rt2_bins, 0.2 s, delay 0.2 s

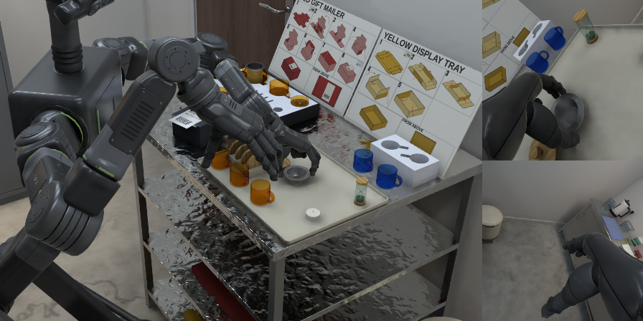R 429 -358 414, 0 0 -100, 100 0 0, 96, tips 15 -12 123, 21 106 124, 4 106 125, -13 107 122, -28 104 102. L 511 224 31, 6 1 -100, -97 -23 -6, 71, tips 15 -4 124, 24 -89 125, 6 -91 126, -10 -40 66, -21 -39 59. Base. Camera 550 -1325 1036, -10 84 -53, 99 12 0

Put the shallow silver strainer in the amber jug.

0 128 128 128 128 128 128 0 128 128 128 128 128 128 128 128 128 128 128 128 128 128 128 128 128 128 128 128 128 119 128 130 128 128 126 128 128 129 128 128 128 128 128 128 128 128 128 128
